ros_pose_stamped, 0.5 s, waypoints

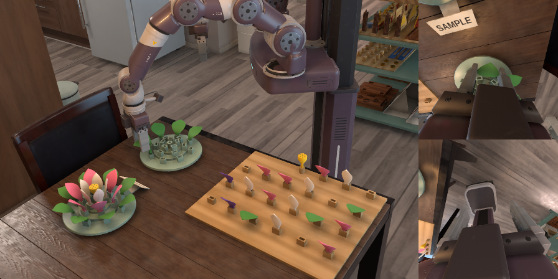R 323 -137 211, 0 0 -100, 0 -100 0, 94. L 523 272 82, -1 -1 -100, 49 -87 0, 47. Base. Camera 239 1498 872, 5 -84 -54, -100 -1 -7
right_pose: {position: {x: 0.3226, y: -0.1371, z: 0.2115}, orientation: {x: 1.000, y: 0.000, z: -0.001, w: 0.001}}
right_gripper: {position: 0.0940}
left_pose: {position: {x: 0.5232, y: 0.2719, z: 0.0819}, orientation: {x: 0.967, y: 0.253, z: -0.007, w: 0.002}}
left_gripper: {position: 0.0474}
base: {forward: 0.0000, left: 0.0000, turn_left: 0.000}

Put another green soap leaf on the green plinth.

right_pose: {position: {x: 0.3227, y: -0.1371, z: 0.2114}, orientation: {x: 1.000, y: 0.000, z: -0.001, w: 0.001}}
left_pose: {position: {x: 0.5222, y: 0.2726, z: 0.0642}, orientation: {x: 0.967, y: 0.253, z: -0.007, w: 0.002}}
left_gripper: {position: 0.0375}
base: {forward: 0.0001, left: -0.0001, turn_left: 0.000}
